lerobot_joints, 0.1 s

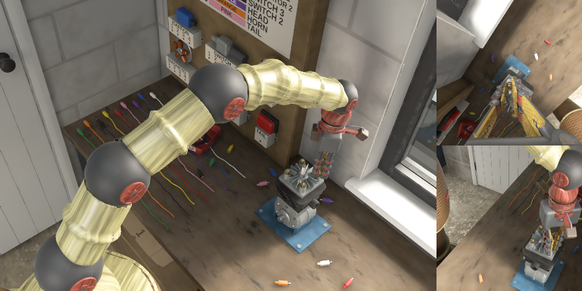R joints 35 36 23 64 1 56 -135, 621 -412 257, 1 1 -100, -99 -15 -1, 12. Torso joints 334. Base. Camera -320 -410 1306, 65 21 -73, 32 -95 2
{"j1.pos": 35.3, "j2.pos": 35.7, "j3.pos": 22.8, "j4.pos": 64.4, "j5.pos": 1.0, "j6.pos": 56.4, "j7.pos": -134.7, "grip.pos": 9, "t1.pos": 334.1, "forward.pos": 0.0, "left.pos": 0.0, "turn_left.pos": 0.0}

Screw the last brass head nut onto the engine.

{"j1.pos": 35.4, "j2.pos": 35.3, "j3.pos": 22.9, "j4.pos": 64.8, "j5.pos": 0.7, "j6.pos": 56.1, "j7.pos": -108.0, "grip.pos": 0, "t1.pos": 334.1, "forward.pos": 0.1, "left.pos": 0.0, "turn_left.pos": 0.0}
